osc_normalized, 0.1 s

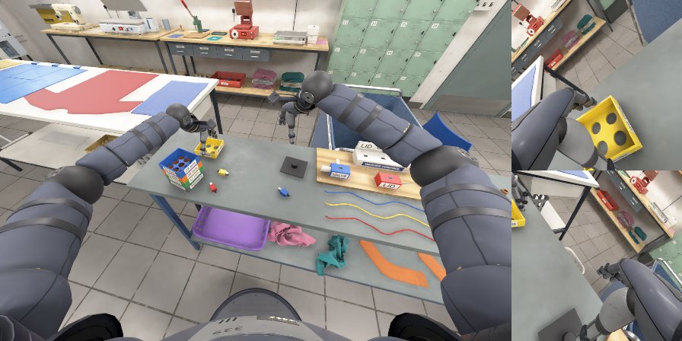R 653 -115 1013, 0 -1 -100, 98 19 -1, 96, tips 15 -12 123, 21 106 124, 4 106 125, -13 107 122, -28 104 102. L 716 203 901, 0 0 -100, -96 26 0, 96, tips 15 15 122, 20 -103 125, 4 -108 124, -13 -109 120, -28 -106 101. Camera 129 0 1387, 66 0 -75, 0 -100 0

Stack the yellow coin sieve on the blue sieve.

[0.000, 0.000, 0.000, 0.000, 0.000, 0.000, -1.00, 0.000, 0.000, 0.000, 0.000, 0.000, 0.000, 0.000, 0.000, 0.000, 0.000, 0.000, 0.000, 0.000, 0.000, 0.000, -0.002, 0.003, -0.011, 0.000, 0.000, 0.000, -1.00, 0.000, 0.038, -0.007, 0.006, -0.026, -0.006, 0.000, 0.000, 0.000, 0.000, 0.000, 0.000, 0.000, 0.000, 0.000]
